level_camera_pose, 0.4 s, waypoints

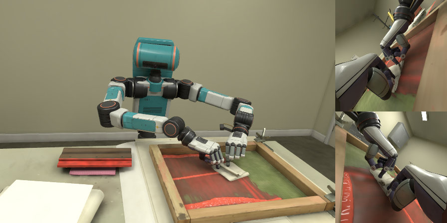R 233 490 804, 43 88 -20, 79 -47 -39, 0, tips 21 45 80, 18 51 120, 6 37 87, -9 31 78, -20 32 71. L 286 489 831, -9 89 -44, 45 43 78, 0, tips 22 -44 80, 18 -50 119, 6 -36 87, -8 -32 78, -19 -32 71. Camera 504, 3 34 94, 100 -10 0
R558623451543588480579453461000t500500500i500500500m500500500r500500500l500500500 L571622458491589456545543578000t500500500i500500500m500500500r500500500l500500500

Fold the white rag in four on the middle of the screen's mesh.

R558624451542588480579453461000i500496498 L572622458491589456545543578000i500502499
